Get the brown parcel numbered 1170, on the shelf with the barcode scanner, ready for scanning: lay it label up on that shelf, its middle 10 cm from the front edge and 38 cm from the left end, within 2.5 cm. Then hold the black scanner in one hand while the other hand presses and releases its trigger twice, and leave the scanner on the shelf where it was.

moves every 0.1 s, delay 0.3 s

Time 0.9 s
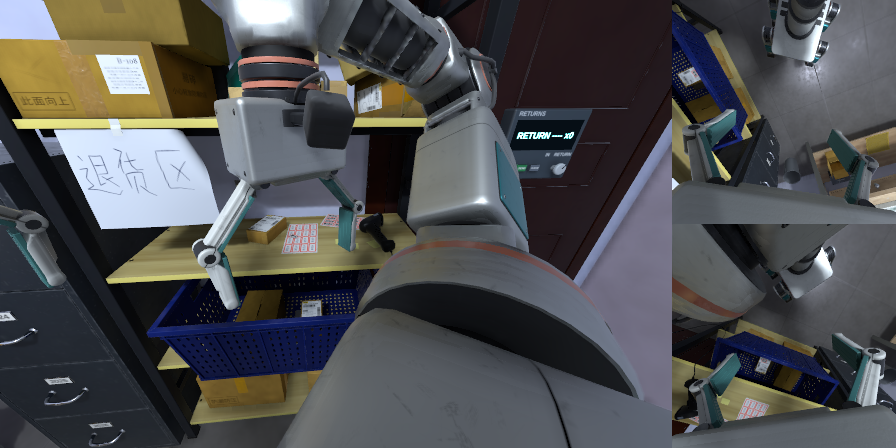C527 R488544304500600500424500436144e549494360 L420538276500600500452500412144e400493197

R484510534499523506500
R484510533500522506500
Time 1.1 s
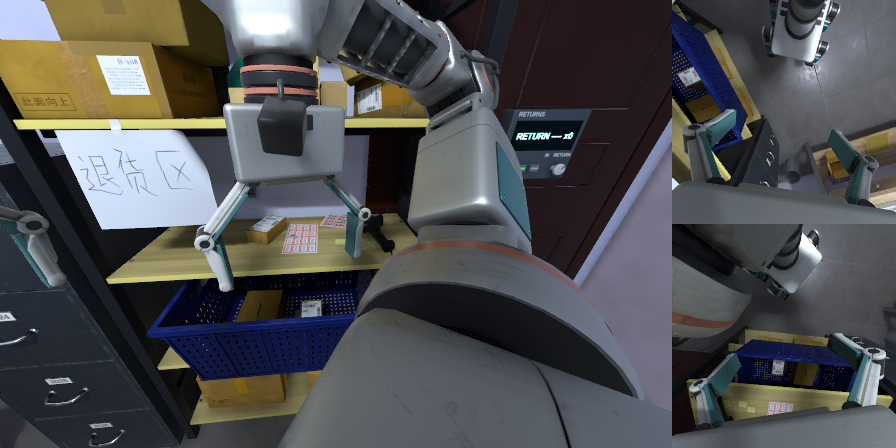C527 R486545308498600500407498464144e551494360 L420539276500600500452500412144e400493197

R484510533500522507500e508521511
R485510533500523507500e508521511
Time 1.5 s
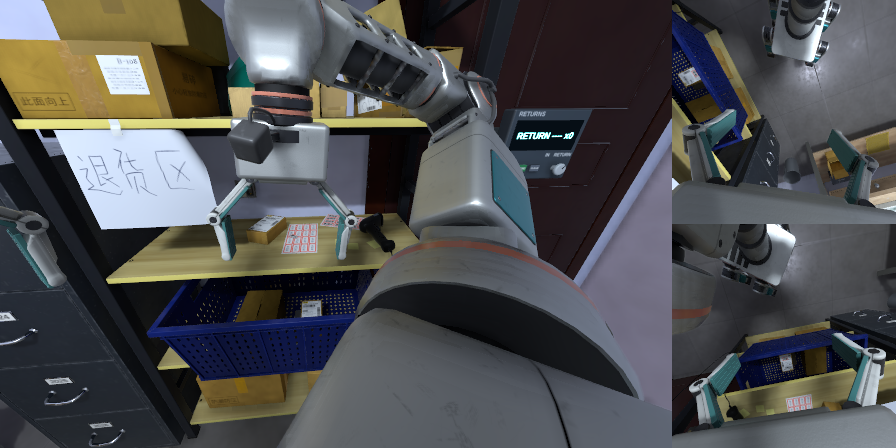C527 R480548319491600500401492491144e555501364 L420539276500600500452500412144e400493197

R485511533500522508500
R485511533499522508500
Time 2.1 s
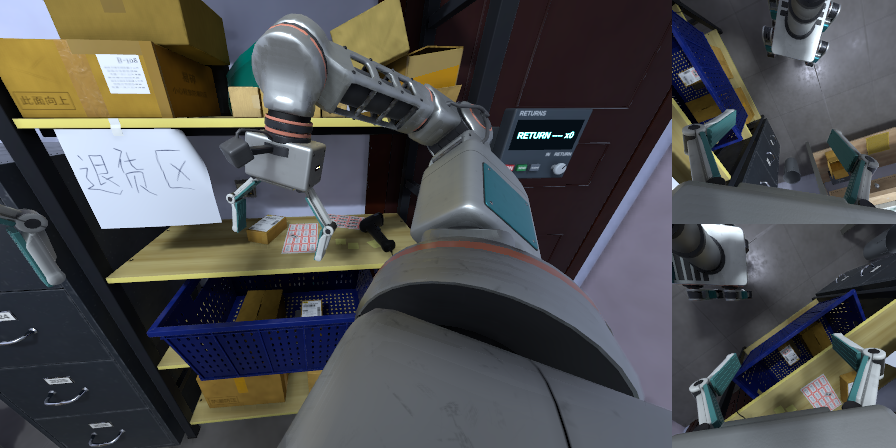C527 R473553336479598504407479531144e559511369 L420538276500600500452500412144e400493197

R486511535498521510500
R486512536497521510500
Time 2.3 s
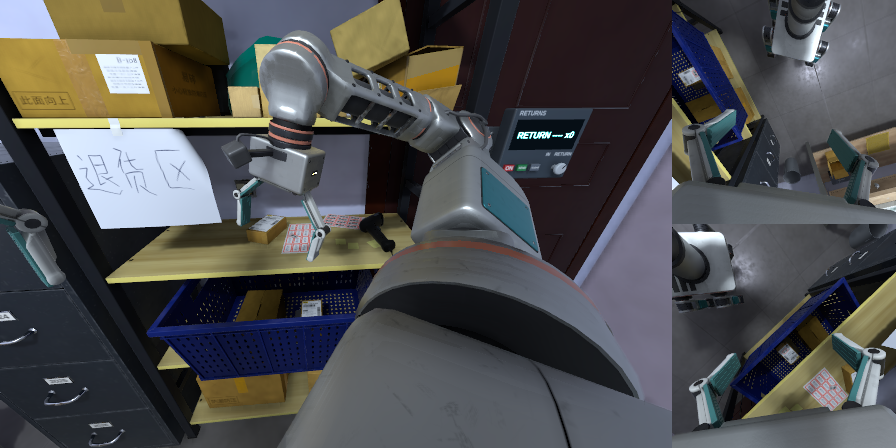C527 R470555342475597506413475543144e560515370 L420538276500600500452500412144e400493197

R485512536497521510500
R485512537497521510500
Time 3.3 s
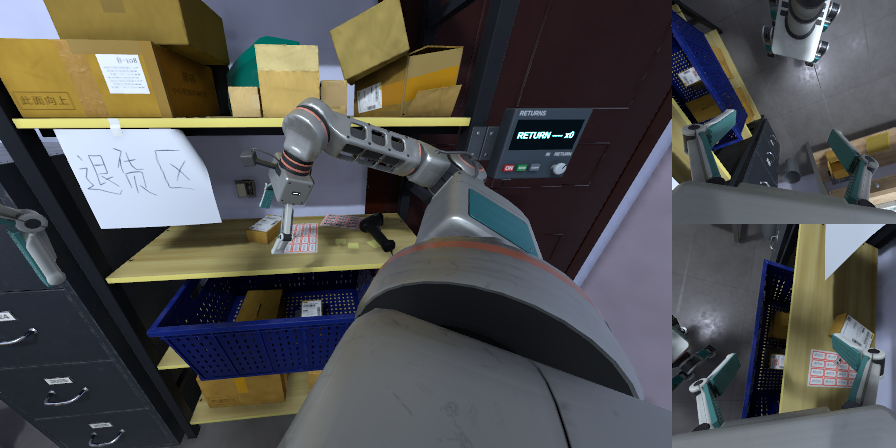C527 R457566374455587519466464587144e566535374 L420538276500600500452500412144e400493197

R482514547495520513500
R482514548495519513491
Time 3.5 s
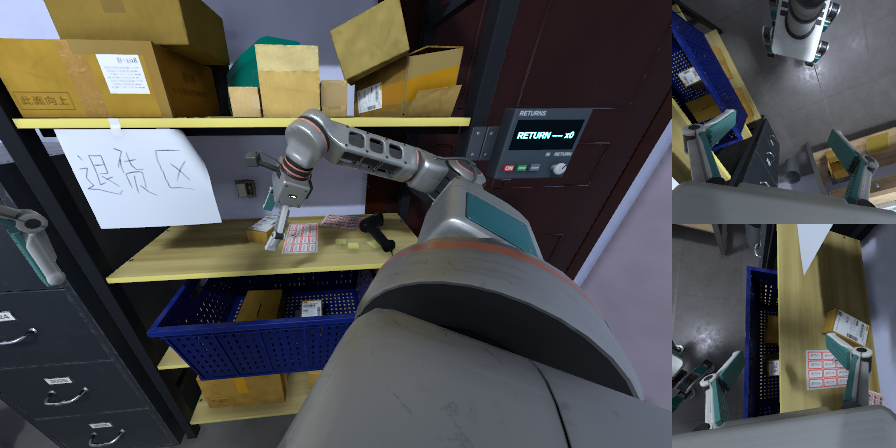C527 R455568382451584522479464591130e567538375 L420538276500600500452500412144e400493197

R482515550495519513500
R481515551495519513491
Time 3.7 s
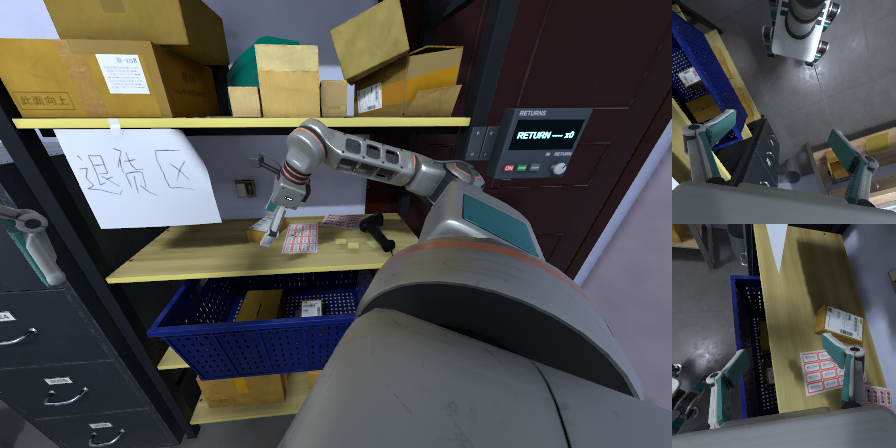C527 R452570387449582525489465593121e567540375 L420538276500600500452500412144e400493197

R480515553496520513500e490498504
R480516554496520513491
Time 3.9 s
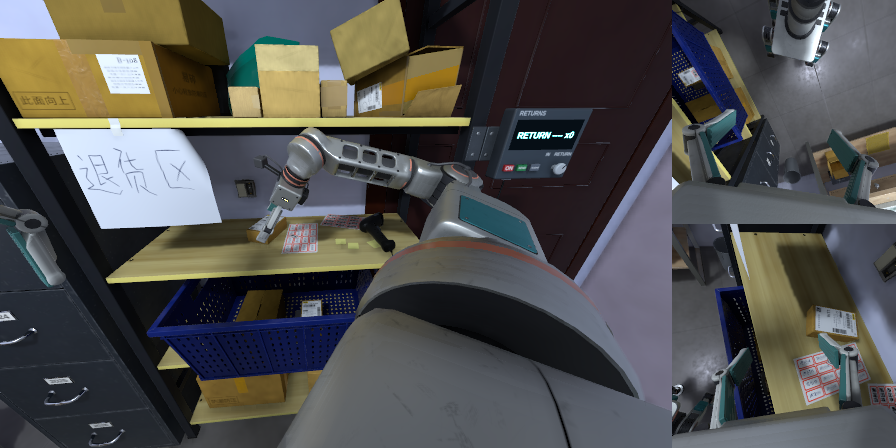C527 R448573398445578529506469595111e567541375 L420538276500600500452500412144e400493197

R479515556496519514500
R479515558496519514491
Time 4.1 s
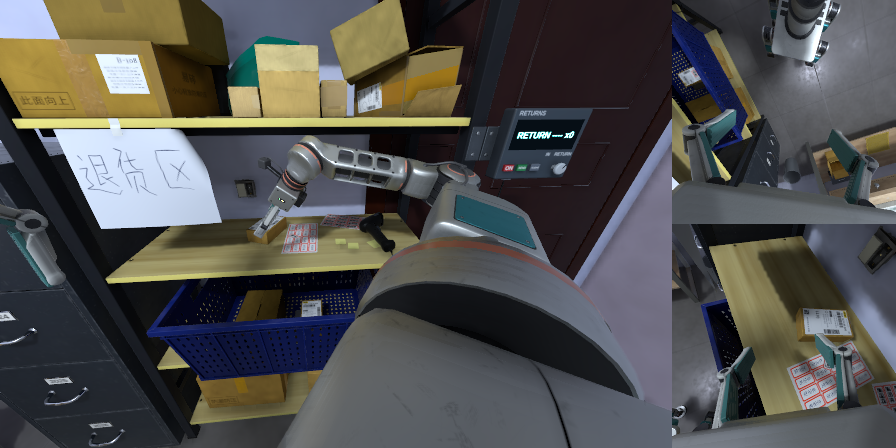C527 R445576407443575533519474595102e566541376 L420538276500600500452500412144e400493197

R478514560496519514500
R478515562496520513492
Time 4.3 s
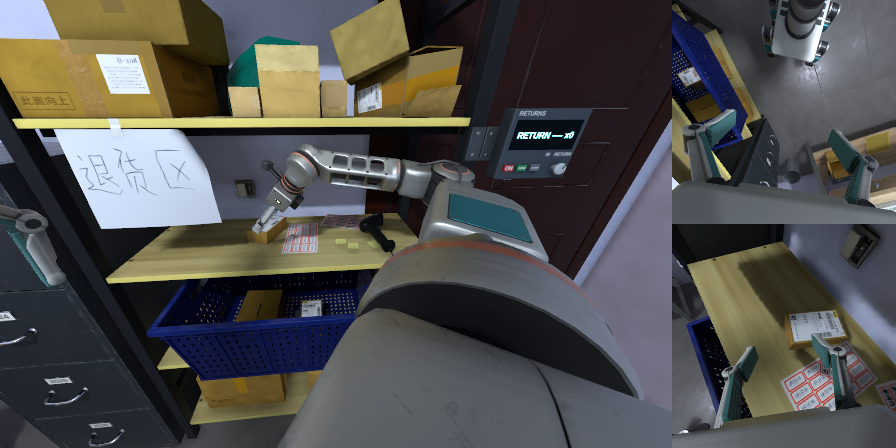C527 R442579416442572538532478592093e563540376 L420538276500600500452500412144e400493197

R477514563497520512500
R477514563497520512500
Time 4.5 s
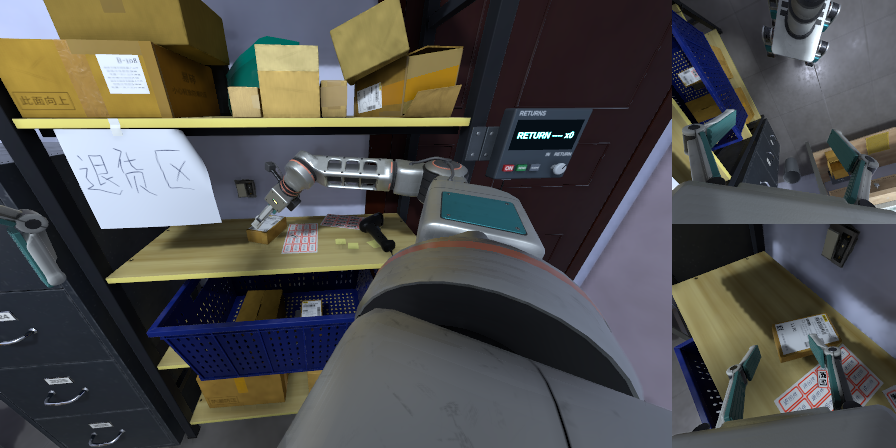C527 R439581424441569541541482590083e560539377 L420538276500600500452500412144e400493197

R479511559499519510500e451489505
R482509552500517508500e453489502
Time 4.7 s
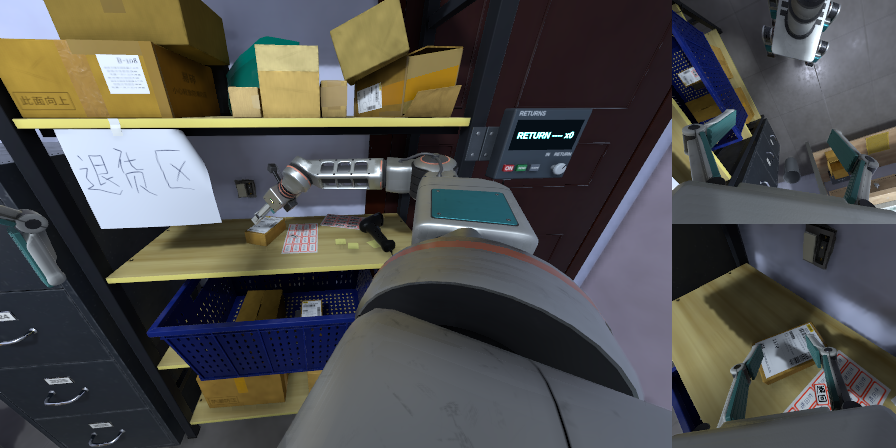C527 R435583434440566546552488585075e555536378 L420538276500600500452500412144e400493197

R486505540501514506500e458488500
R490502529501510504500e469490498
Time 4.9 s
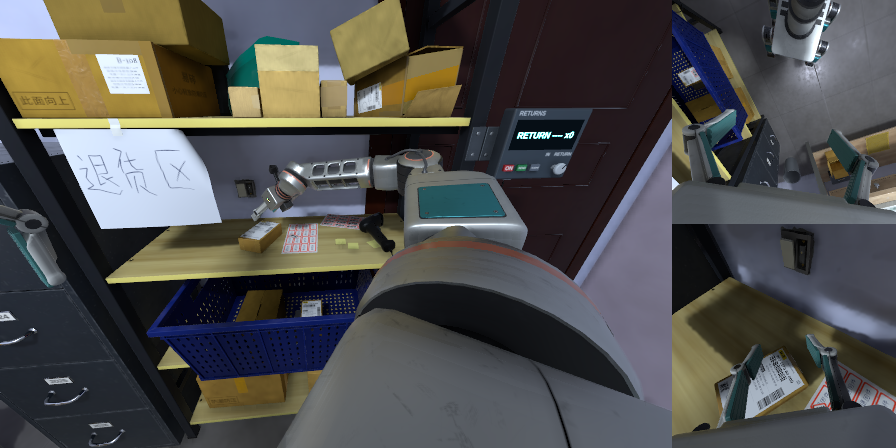C527 R431586448442563553565495576075e547534380 L420538276500600500452500412144e400493197

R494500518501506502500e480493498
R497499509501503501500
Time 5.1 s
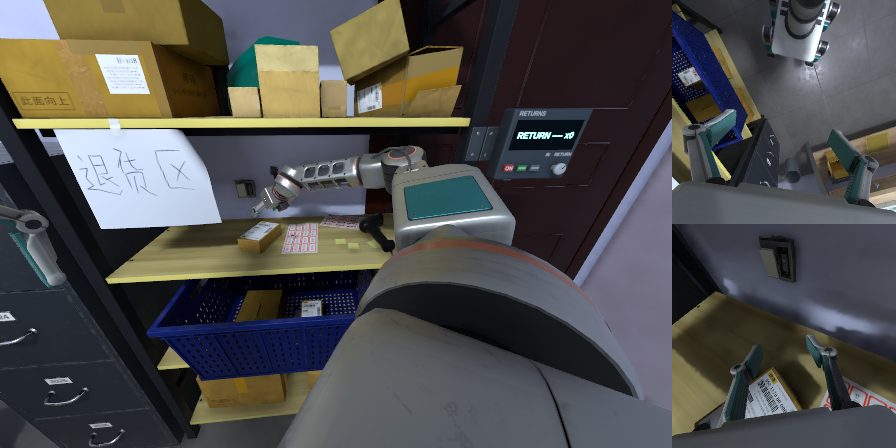C527 R428588455445561557570498571075e539532380 L420538276500600500452500412144e400493197

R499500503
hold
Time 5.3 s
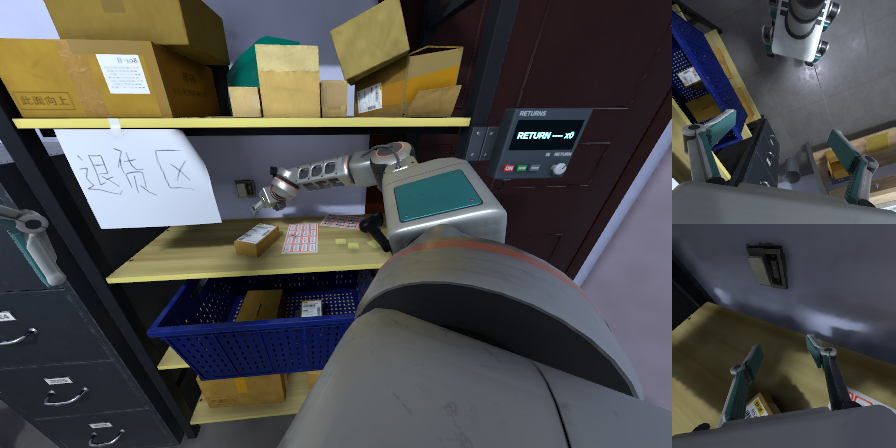C527 R426589461447559561576500565075e533530380 L420538276500600500452500412144e400493197

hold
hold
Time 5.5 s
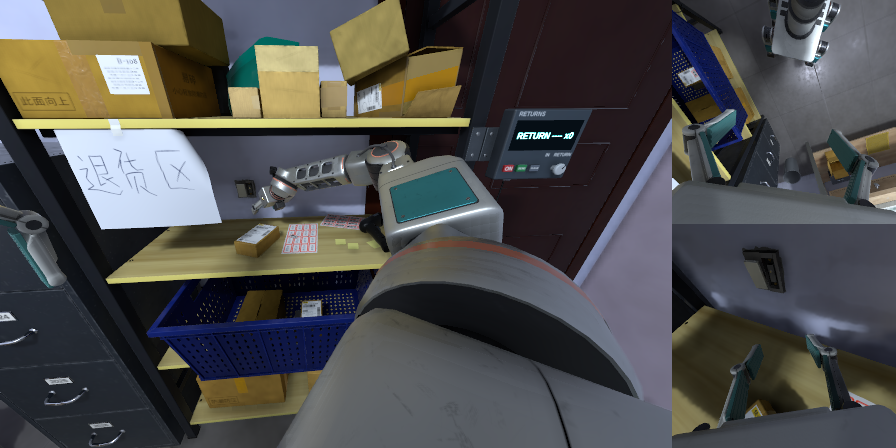C527 R426589463448558562577500564075e530529380 L420539276500600500452500412144e400493197

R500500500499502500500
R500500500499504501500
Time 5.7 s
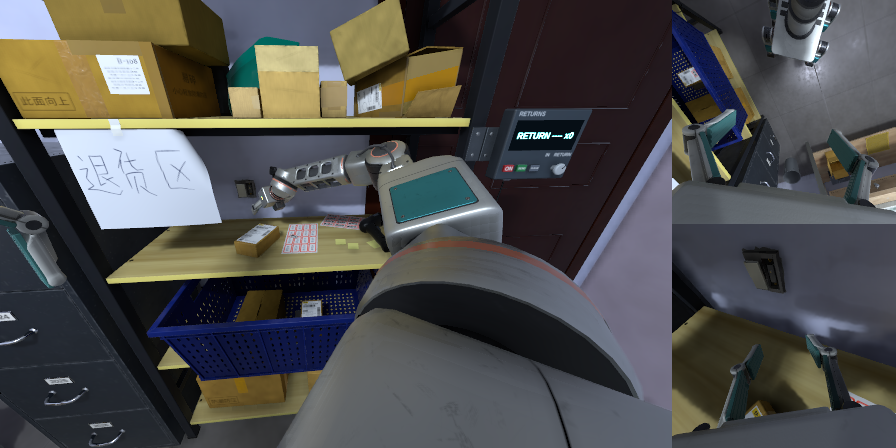C527 R426589463448558563577500564075e530529380 L420539276500600500452500412144e400493197

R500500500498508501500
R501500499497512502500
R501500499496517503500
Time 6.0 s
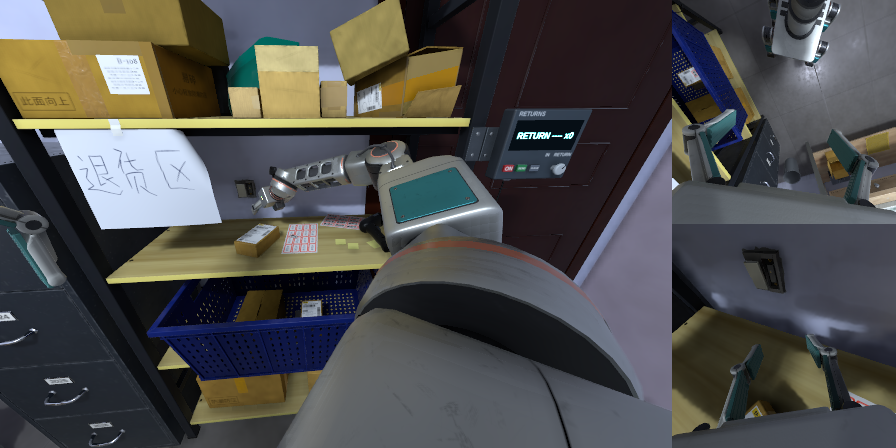C527 R426589463448558563577500564075e530529380 L420539276500600500452500412144e400493197

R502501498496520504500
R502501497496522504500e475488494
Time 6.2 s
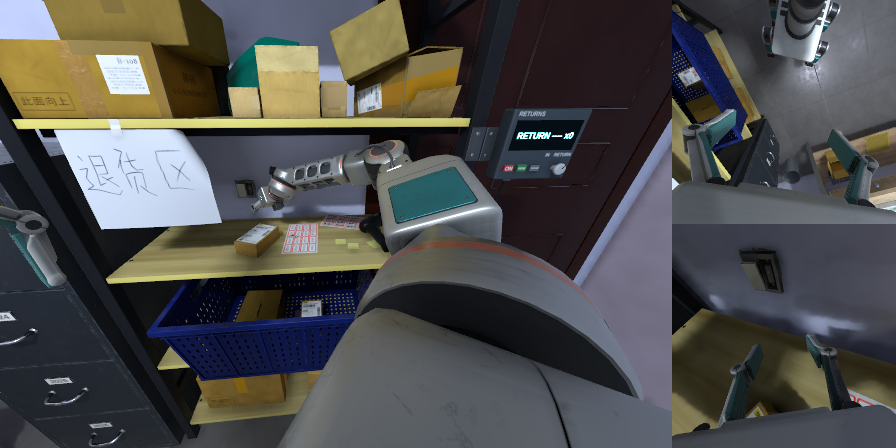C527 R426589463449558563579501562075e529529380 L420539276500600500452500412144e400493197

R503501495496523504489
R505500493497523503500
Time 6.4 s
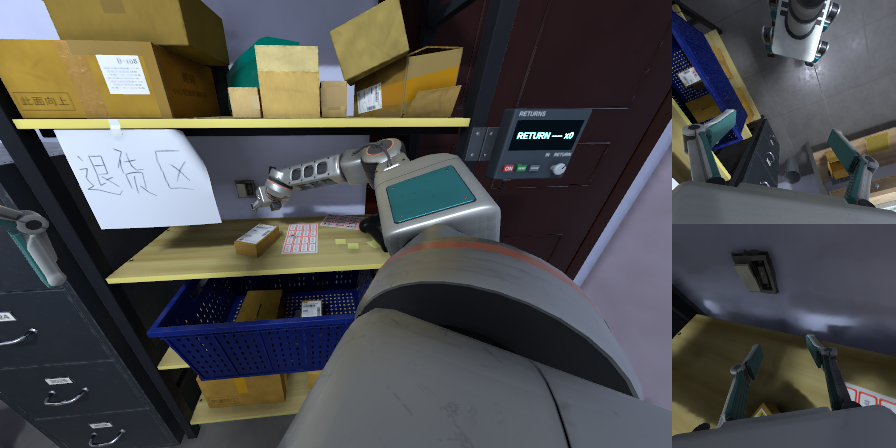C527 R426589463455559567584504553075e527528379 L420539276500600500452500412144e400493197

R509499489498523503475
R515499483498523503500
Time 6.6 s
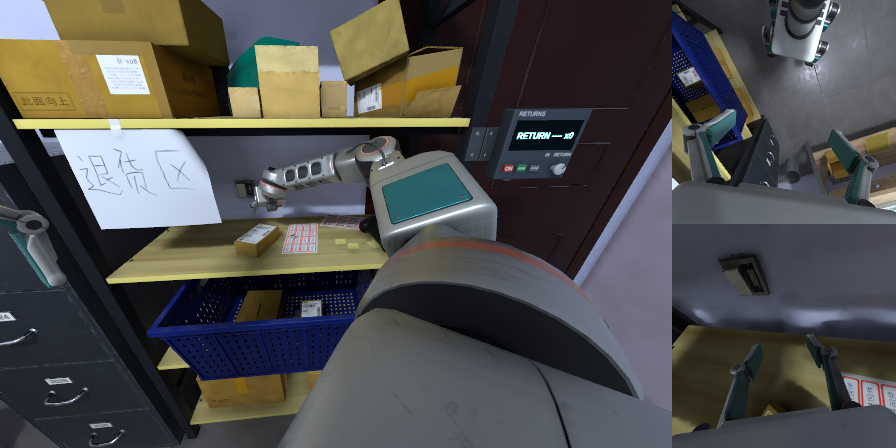C527 R426589462462560570590508542075e523527379 L420539276500600500452500412144e400493197

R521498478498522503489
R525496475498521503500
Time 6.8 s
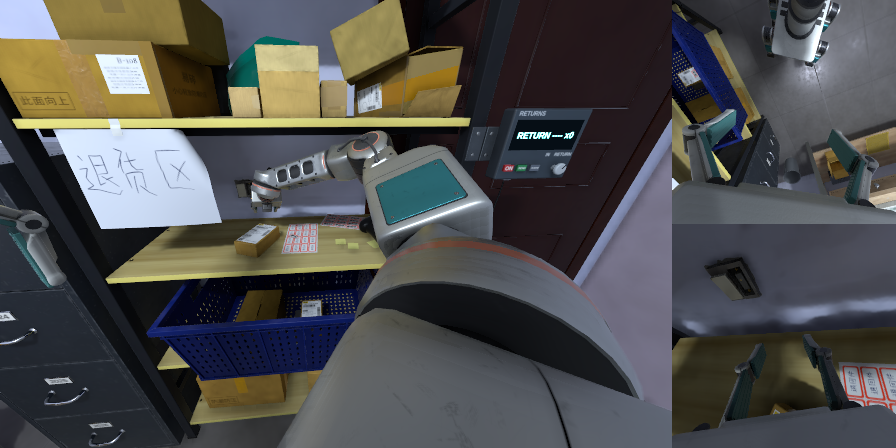C527 R427589461471561574595511529064e518524377 L420538276500600500452500412144e400493197

R527495476499518502500
R523495480499514502500
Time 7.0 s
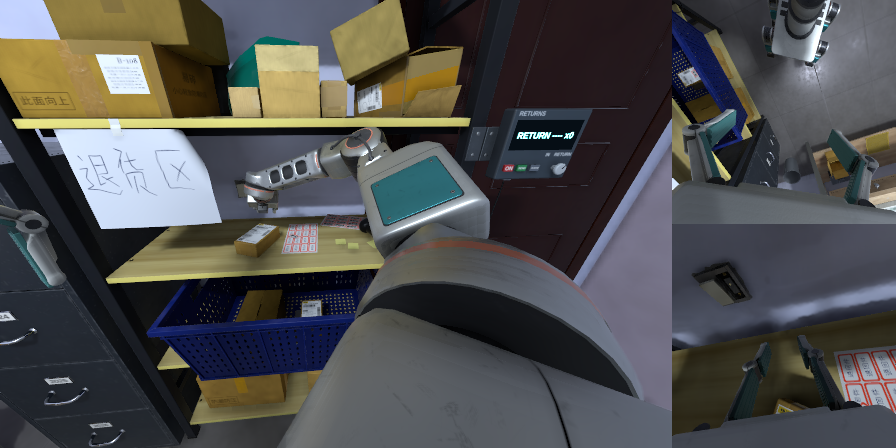C527 R428589460477561576597512519047e516522376 L420538276500600500452500412144e400493197

R517497486499509501500
R509499492499505501500
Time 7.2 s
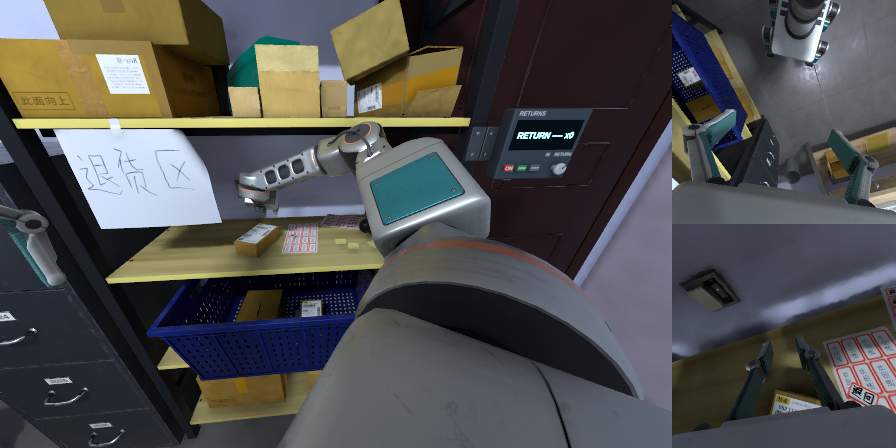C527 R432588456486562578599514506040e515519375 L420538276500600500452500412144e400493197

R504500497
hold
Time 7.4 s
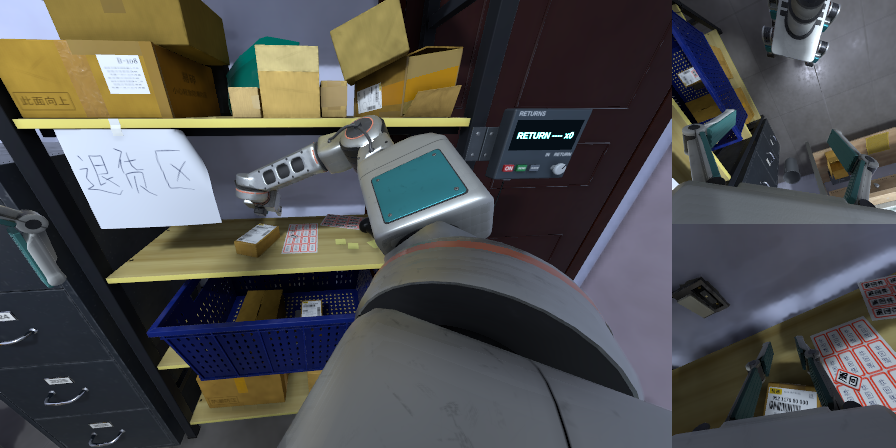C527 R438587451495562578598516494040e516517374 L420538276500600500452500412144e400493197

hold
hold
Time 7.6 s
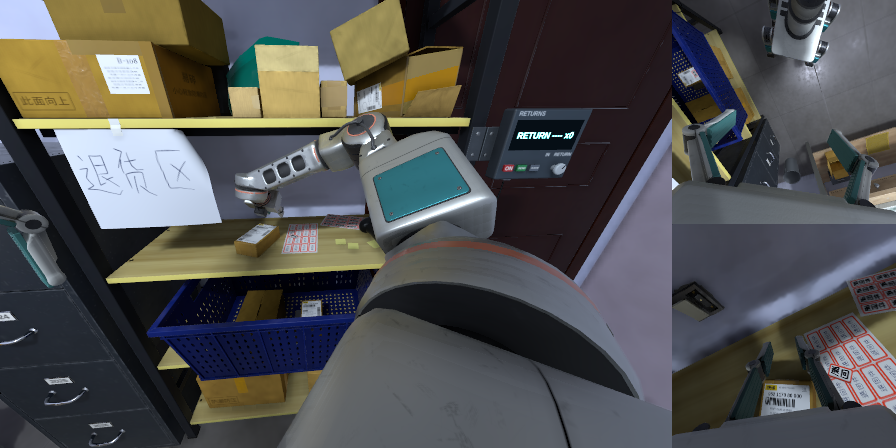C527 R440587449497562578598517490040e516516374 L420538276500600500452500412144e400493197

R499504499
R498508499499499501500
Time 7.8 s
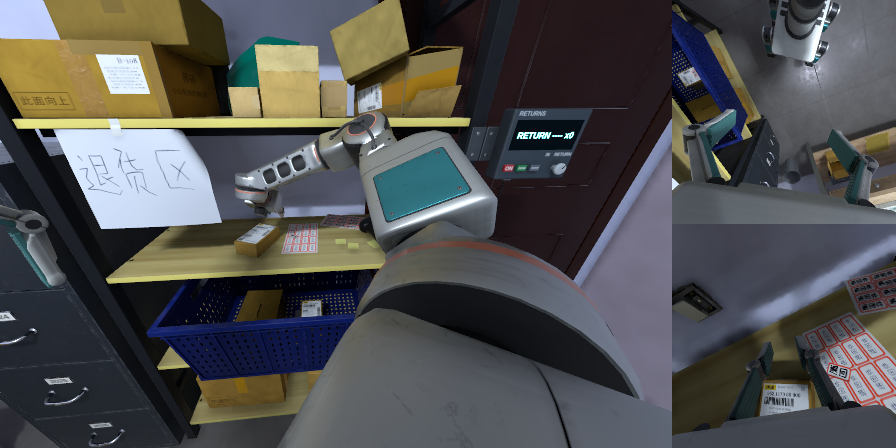C527 R440587449497562578598517490040e517516374 L420538276500600500452500412144e400493197

R496515499498499502500
R495519499498498503500
R495520497498498503500
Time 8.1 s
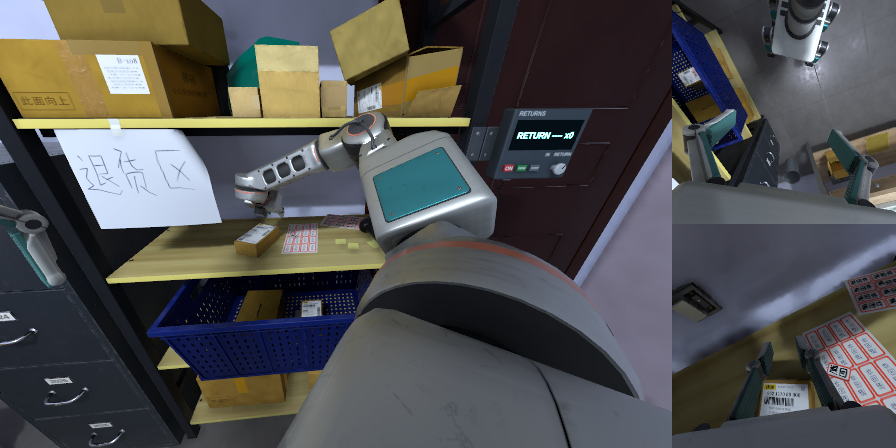C527 R440587449497562578598517490040e516516374 L420538276500600500452500412144e400493197

R495516494
R494510489
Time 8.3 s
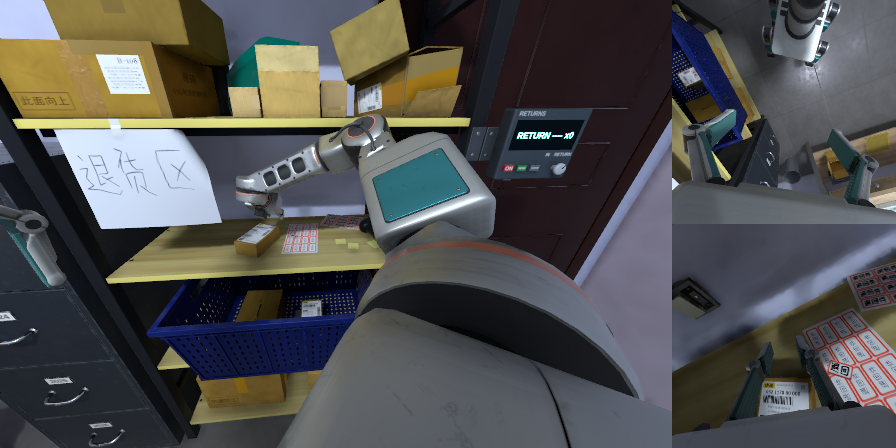C527 R439590448496563577598518490040e516517374 L420538276500600500452500412144e400493197

R493505484500499501500
R491502478
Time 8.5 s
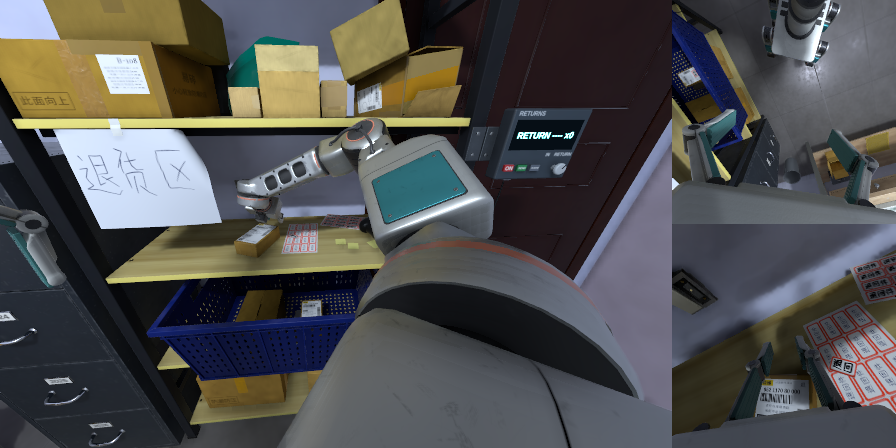C527 R438594448494564577598520491040e516518375 L420538276500600500452500412144e400493197

R491501475
R490501473
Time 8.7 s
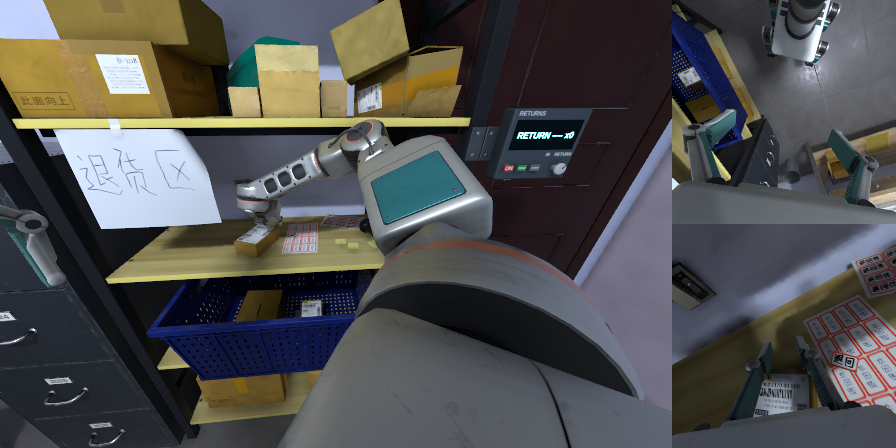C527 R438595447494564576598520491040e516519375 L420538276500600500452500412144e400493197

R490501474500499500500
R492501479
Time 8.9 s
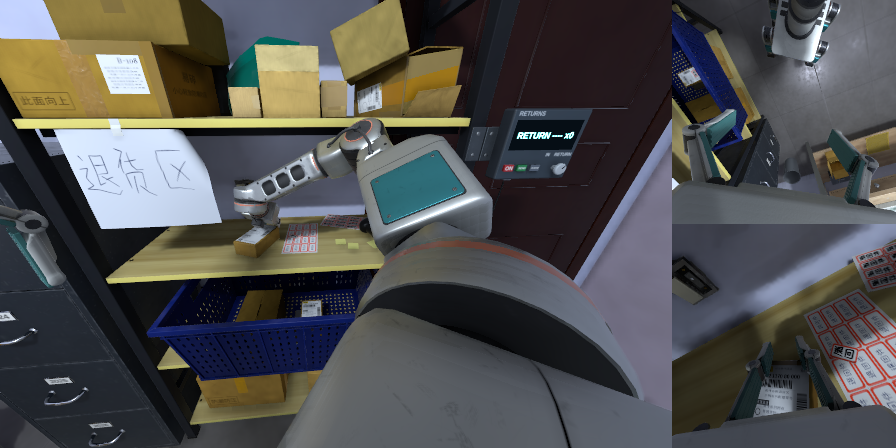C527 R436596442493564576597521492040e515518375 L420538276500600500452500412144e400493197

R494500485
R497497493
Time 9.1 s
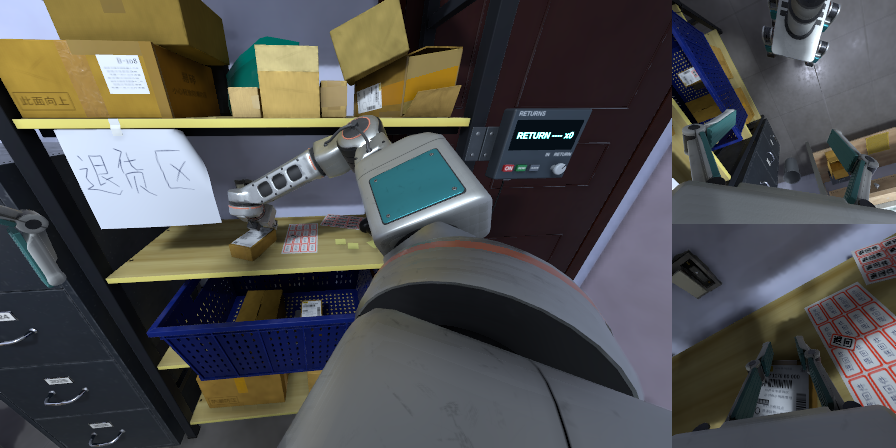C527 R434596438492564577597521492040e514517374 L420538276500600500452500412144e400493197

R498492498
R499483503
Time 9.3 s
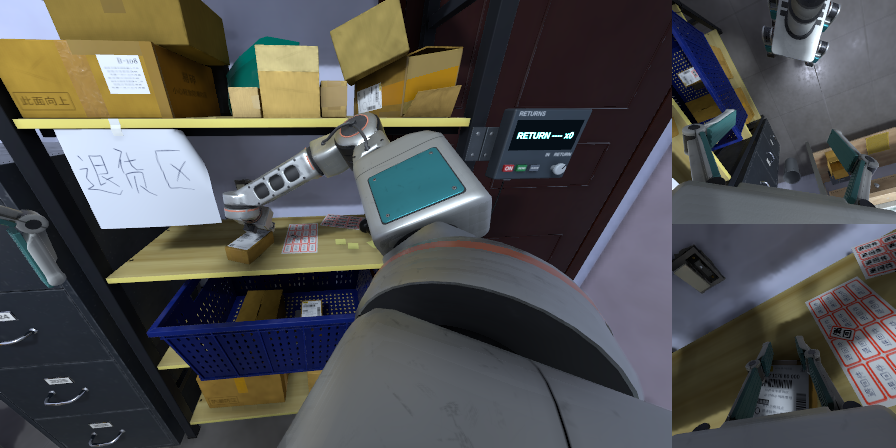C527 R433596435492564577598521493040e513516373 L420538276500600500452500412144e400493197

R499477505
R500476505
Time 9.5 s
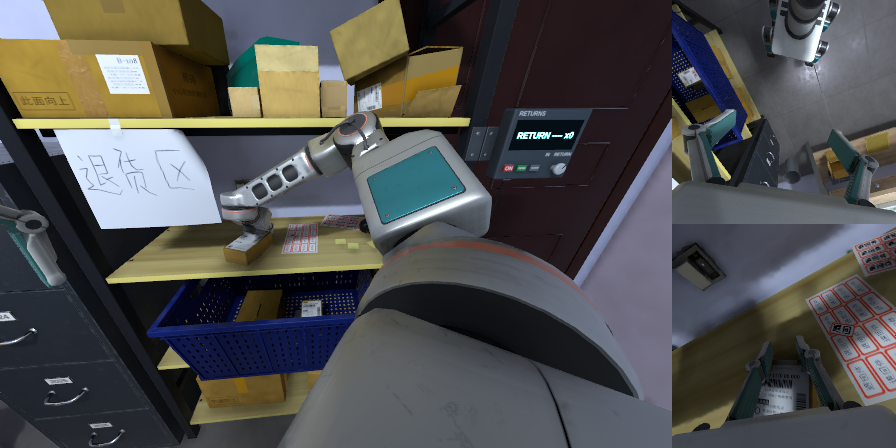C527 R432595433492564576598521493040e512515373 L420538276500600500452500412144e400493197

R500482504
R500490502
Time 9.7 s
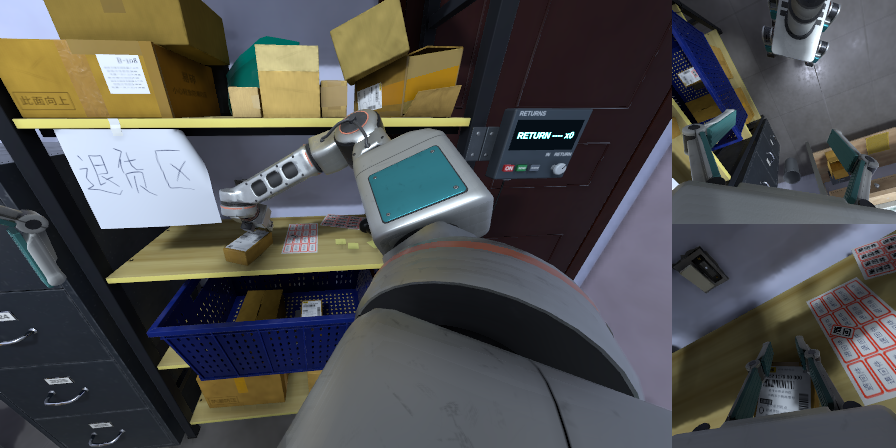C527 R432592433492564576598521493040e513515372 L420538276500600500452500412144e400493197

hold
hold
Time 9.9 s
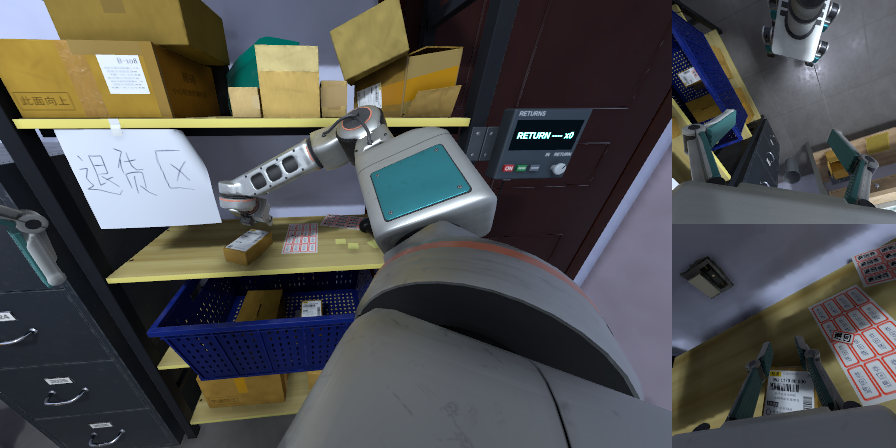C527 R432588434492564576598521493040e513513372 L420538276500600500452500412144e400493197

hold
R506499499500499499500
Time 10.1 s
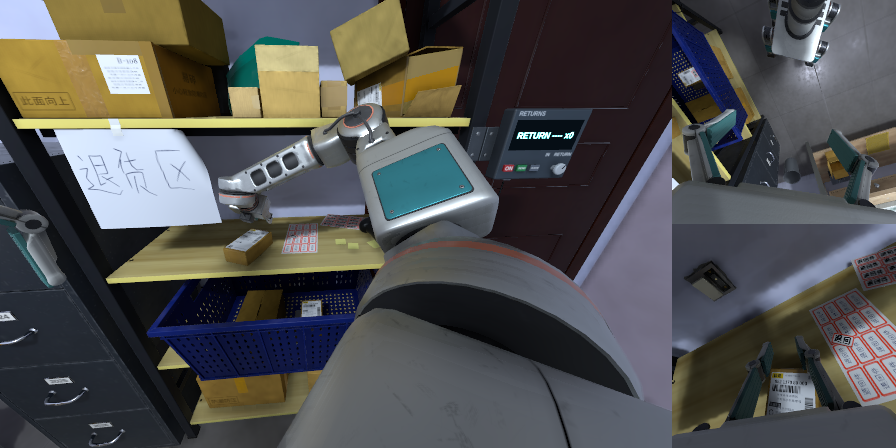C527 R432587434492564576598521493040e514512371 L420538276500600500452500412144e400493197

R514498498
R528496496501498497500
R542494494501498496500
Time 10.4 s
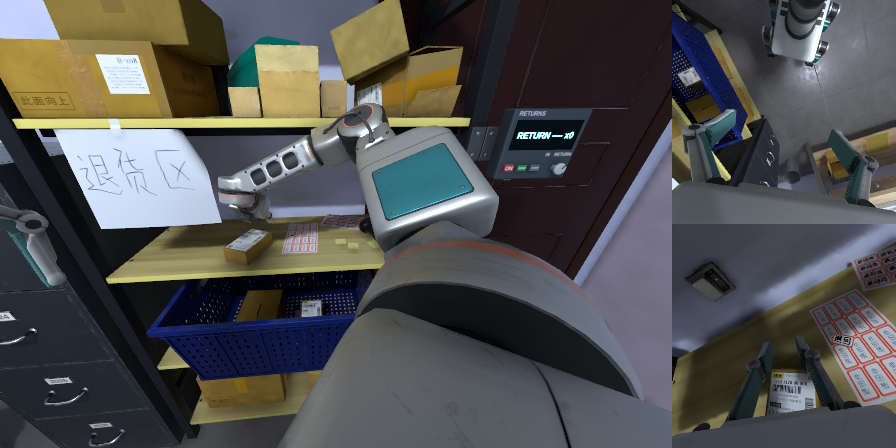C527 R432586434492564576598521493040e514512371 L420538276500600500452500412144e400493197

R555493491501497494500
R564493490501496493500
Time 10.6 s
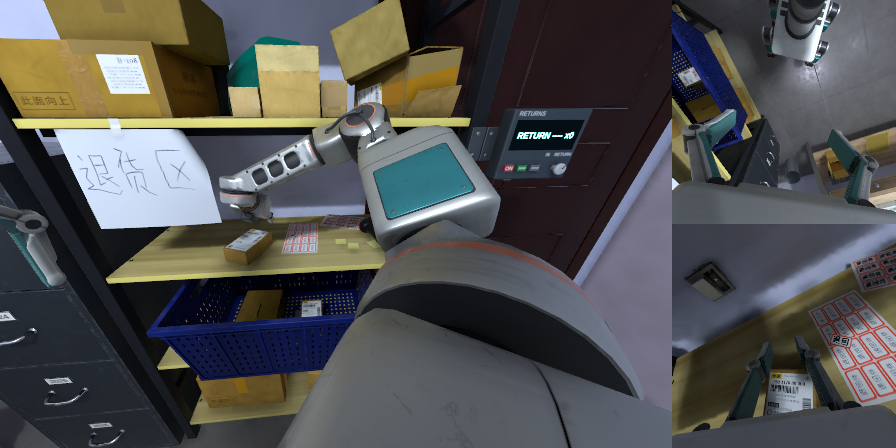C527 R434586434492564576598520494040e516511371 L420538276500600500452500412144e400493197

R568495490500496492500
R570497491498496490505
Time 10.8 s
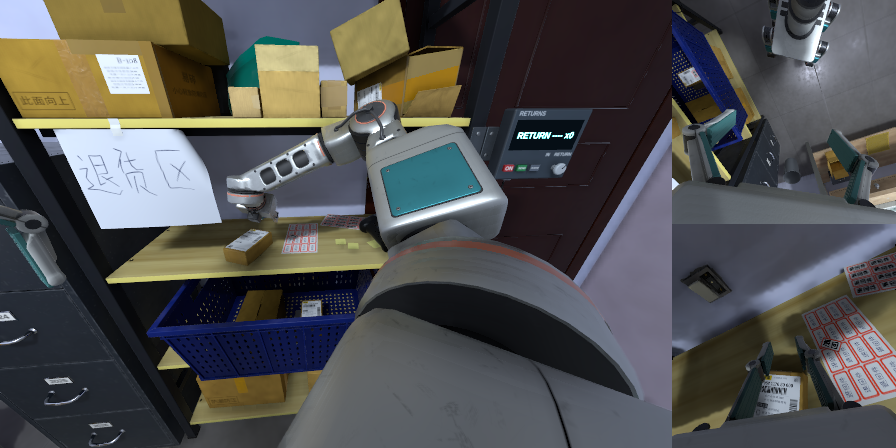C527 R438586434492564577598519495040e522510372 L420538276500600500452500412144e400493197

R570500492495496489500
R571502493493496487514
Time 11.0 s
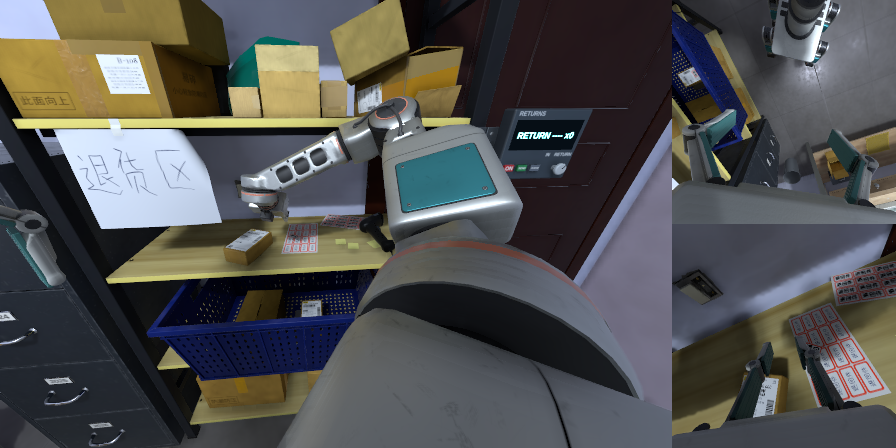C527 R450584432492563577599515498040e532509372 L420538276500600500452500412144e400493197

R571505494490496487500
R571505495487497487509e552498478
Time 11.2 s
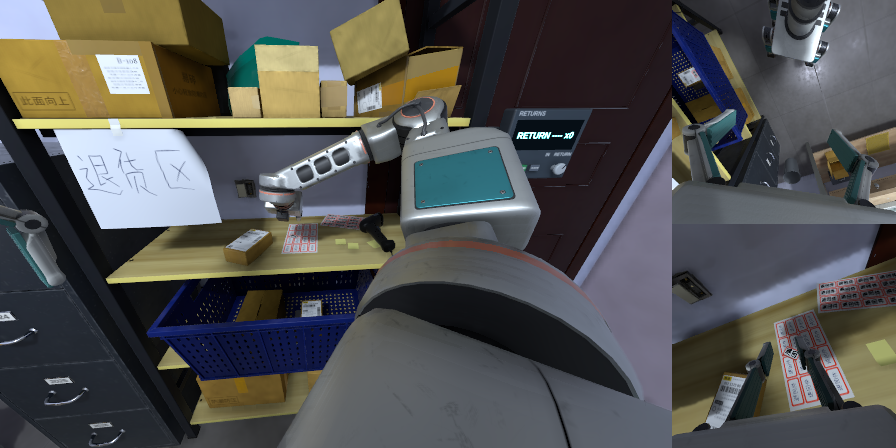C527 R459583430493564577599512500040e544509371 L420538276500600500452500412144e400493197

R571505496486497489500e549487470
R572503495486497491509e545482464
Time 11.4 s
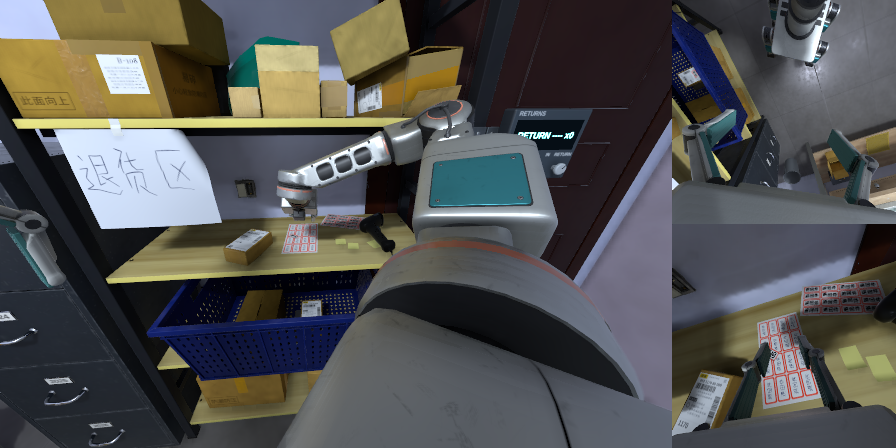C527 R474583429495567574600504504055e556511369 L420538276500600500452500412144e400493197

R573501494488496494500e547482458
R573502492490495497509e548487455
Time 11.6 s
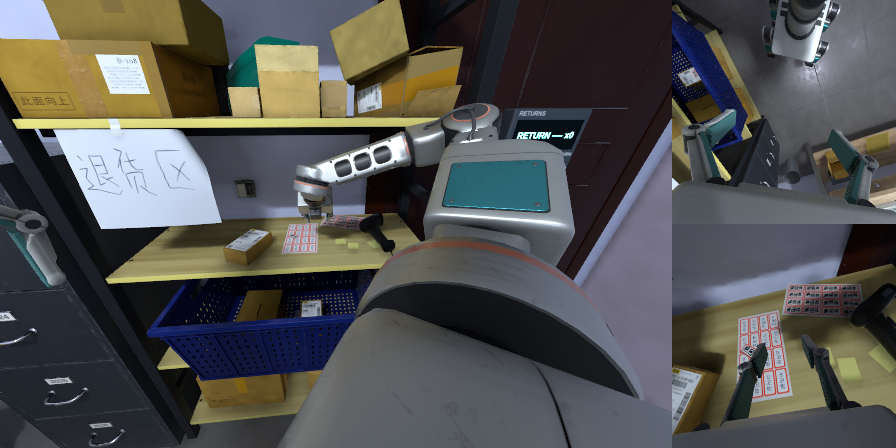C527 R486584428498572569600497506065e566512366 L420538276500600500452500412144e400493197

R572503492492494500500
R569506491493493503500
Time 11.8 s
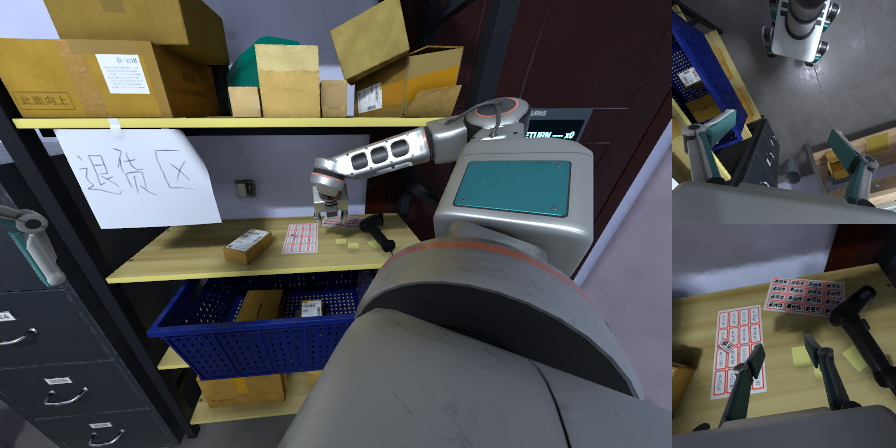C527 R498585427500577563599492509074e574509360 L420538276500600500452500412144e400493197

R563508491495493505500
R555509491496494506500
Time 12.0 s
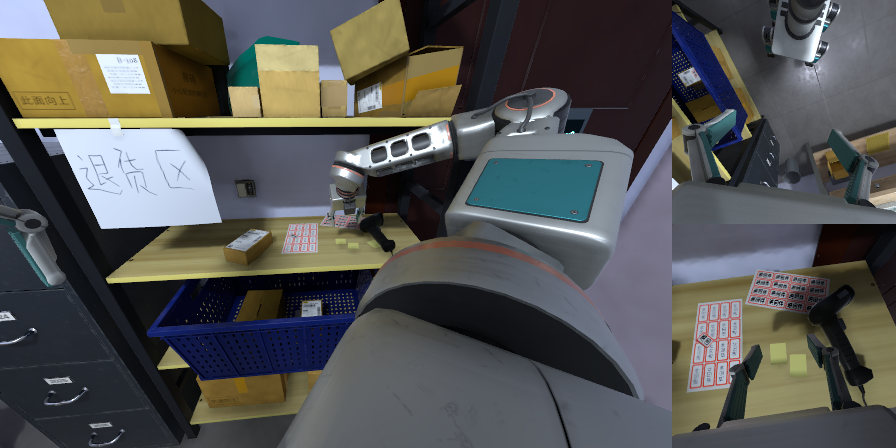C527 R510585426500581558599490513084e582506353 L420538276500600500452500412144e400493197

R542508493498495505500
R528506495499496503503
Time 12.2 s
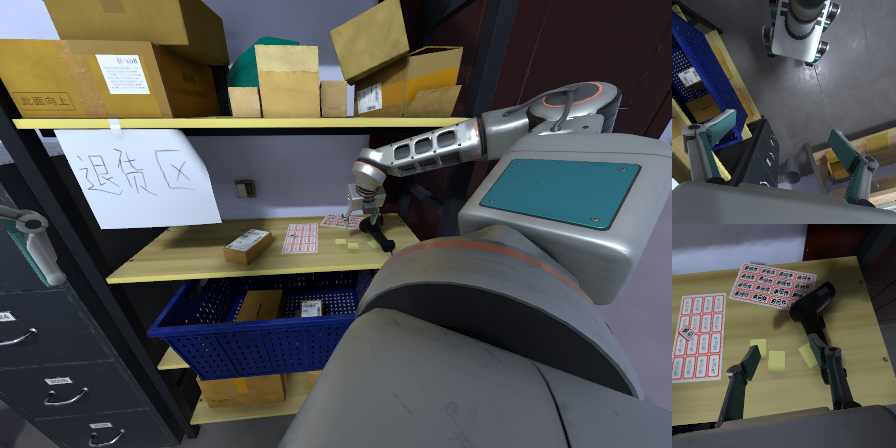C527 R522586424496584555598492518083e591506344 L420538276500600500452500412144e400493197

R515504498499498501503
R506502499499500500503
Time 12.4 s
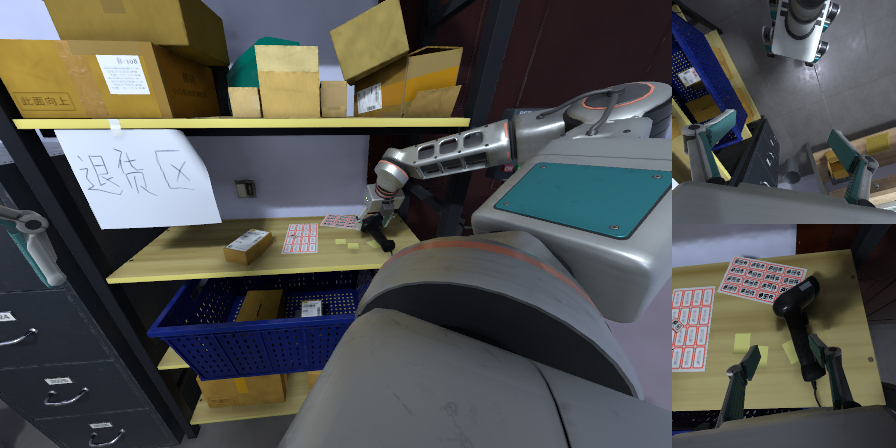C527 R530587423492584553598496521083e599507335 L420538276500600500452500412144e400493197

hold
R500500500500500500500
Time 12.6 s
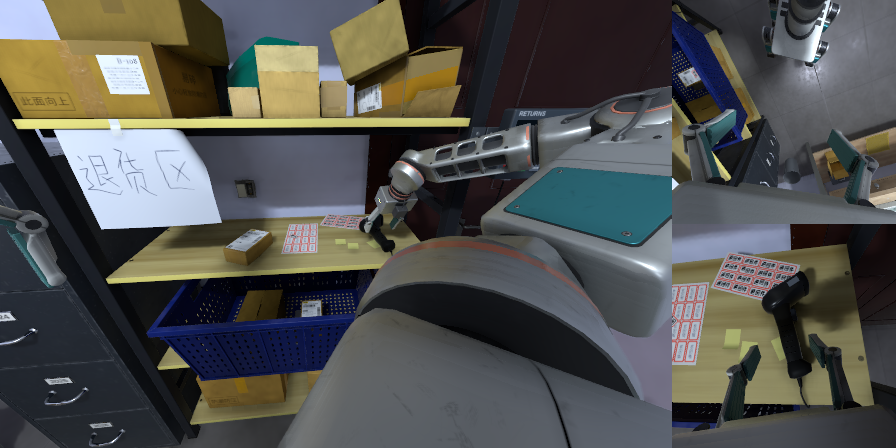C527 R538589422487585552597500525083e603508330 L420538276500600500452500412144e400493197

hold
hold
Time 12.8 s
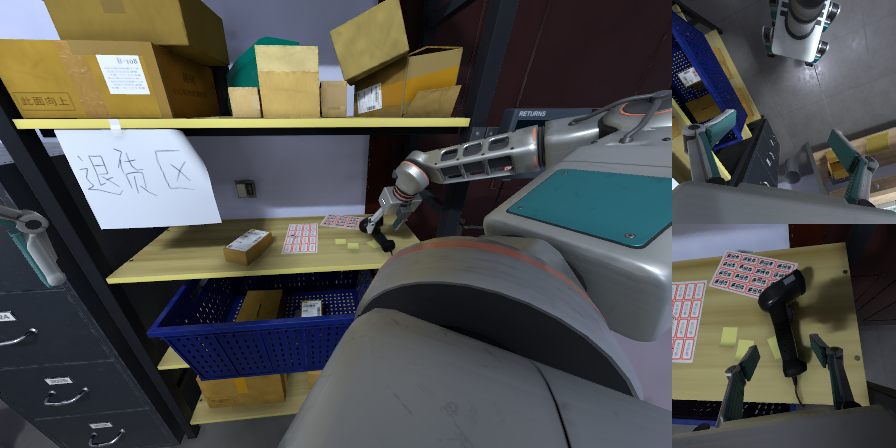C527 R540589422486585551597500526086e603509329 L420538276500600500452500412144e400493197

hold
R499503502500500500497
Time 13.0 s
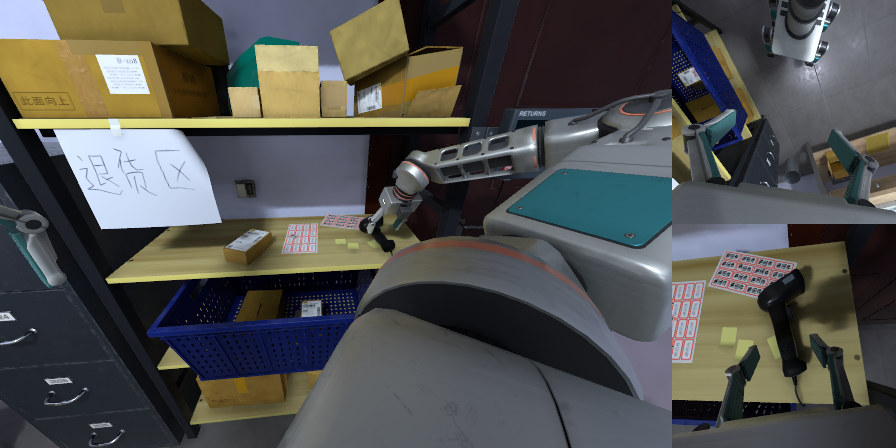C527 R540589422486585551597500526086e603509329 L420538276500600500452500412144e400493197

R499508504500500500491
R498515508
R498521511500500500491
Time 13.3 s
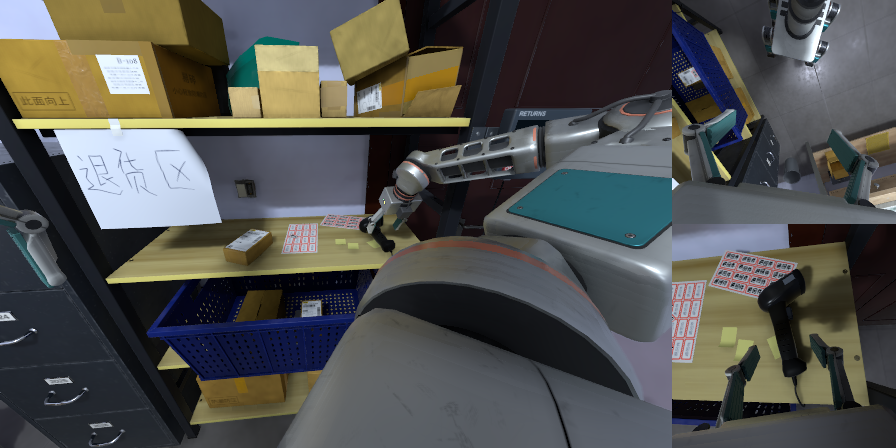C527 R540589422486585551597500526086e604509329 L420538276500600500452500412144e400493197

R497525513
R498526513
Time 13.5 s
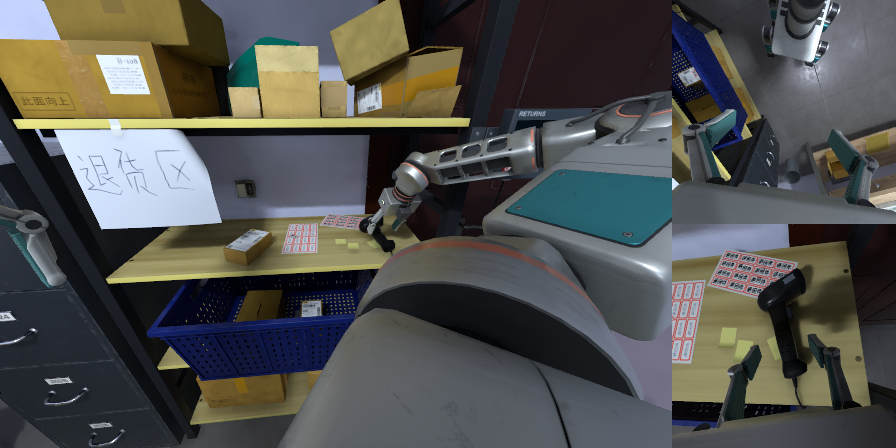C527 R540591422486585551597500526077e603509330 L420538276500600500452500412144e400493197

R497521511
R499515508
